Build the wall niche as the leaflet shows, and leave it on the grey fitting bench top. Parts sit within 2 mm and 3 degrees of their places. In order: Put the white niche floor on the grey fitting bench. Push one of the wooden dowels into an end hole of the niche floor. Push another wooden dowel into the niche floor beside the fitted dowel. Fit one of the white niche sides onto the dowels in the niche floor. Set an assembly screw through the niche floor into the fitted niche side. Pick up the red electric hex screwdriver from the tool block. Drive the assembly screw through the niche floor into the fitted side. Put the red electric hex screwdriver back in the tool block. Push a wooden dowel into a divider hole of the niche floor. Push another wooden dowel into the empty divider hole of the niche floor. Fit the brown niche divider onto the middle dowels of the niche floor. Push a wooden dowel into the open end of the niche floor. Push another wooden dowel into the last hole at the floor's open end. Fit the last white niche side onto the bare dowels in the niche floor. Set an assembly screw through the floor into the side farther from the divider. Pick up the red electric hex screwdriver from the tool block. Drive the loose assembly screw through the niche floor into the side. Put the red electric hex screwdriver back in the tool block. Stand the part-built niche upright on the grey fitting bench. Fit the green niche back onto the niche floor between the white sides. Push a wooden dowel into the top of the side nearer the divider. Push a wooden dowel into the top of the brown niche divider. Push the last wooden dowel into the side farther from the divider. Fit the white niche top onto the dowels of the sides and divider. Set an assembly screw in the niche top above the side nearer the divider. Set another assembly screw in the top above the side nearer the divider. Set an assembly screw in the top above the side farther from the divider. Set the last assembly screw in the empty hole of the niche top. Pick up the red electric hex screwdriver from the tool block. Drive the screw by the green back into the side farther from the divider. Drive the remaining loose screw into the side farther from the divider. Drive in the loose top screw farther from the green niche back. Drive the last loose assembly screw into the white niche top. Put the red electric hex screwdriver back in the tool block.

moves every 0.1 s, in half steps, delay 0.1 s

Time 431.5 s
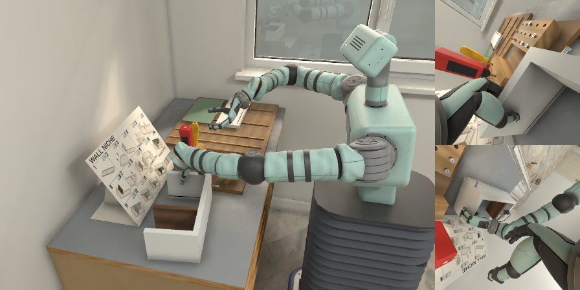C531 R487646539402521501505530405064t512501604i520577606m505577605e574634616 L460702522478598503489501401011t512478604i520454605m506454605e520642453

R469518556471500486500
R472540551473500487500
R483566535479500492500
R494584515488500497500
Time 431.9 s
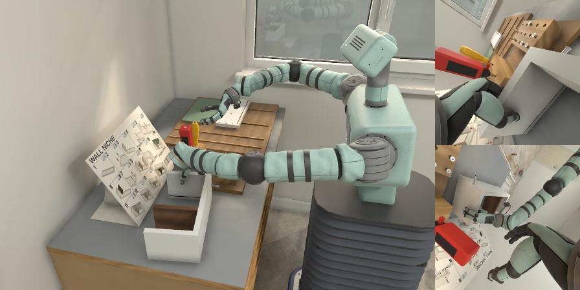C531 R480652551405532495508507401064t512501604i520577606m505577605e578633619 L460702522478598503489501401011t512478604i520454605m506454605e520642453

R499586504495500497500
R502576499497500497500
R503554497
R503534497
